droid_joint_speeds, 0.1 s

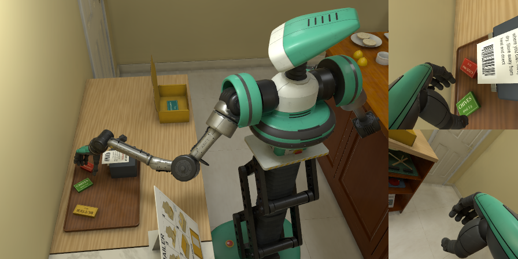R joints -16 33 23 121 64 -66 -30, 410 -319 1023, 22 13 -97, 84 48 26, 42, tips 15 19 124, 21 75 126, 4 75 126, -13 75 122, -27 77 110. L joints -25 41 59 81 45 -62 -33, 207 769 972, -17 27 -95, -92 -38 6, 66, tips 15 -6 125, 21 -87 126, 4 -87 125, -12 -88 121, -28 -90 109. Torso joints 398. Base. Camera -939 700 2126, 71 -24 -66, -32 -95 0

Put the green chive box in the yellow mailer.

[0.00, 0.00, 0.00, 0.00, 0.00, 0.00, 0.00, 0.57, 0.000, 0.000, 0.000, 0.000, 0.000, 0.000, 0.000, 0.000, 0.000, 0.000, 0.000, 0.000, 0.000, 0.000, 0.000, 0.16, 0.14, 0.02, -0.82, 0.33, 0.56, -0.70, 0.31, 0.000, 0.000, 0.000, 0.000, 0.000, 0.000, 0.000, 0.000, 0.000, 0.000, 0.000, 0.000, 0.000, 0.000, 0.000, 0.000, 0.000, 0.000, 0.00]
